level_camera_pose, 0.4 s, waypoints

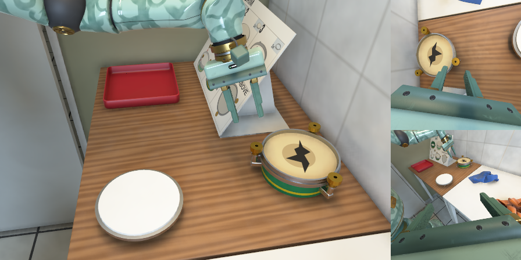R -253 228 -34, 49 47 73, 86 -11 -51, 110. L 108 363 518, 31 91 -27, -94 33 5, 40. Base. Camera 504, 0 62 79, 100 0 0
R437557242549547573586489449110 L527591379531591473406533505040 B500500500

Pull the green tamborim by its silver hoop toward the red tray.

L529598378
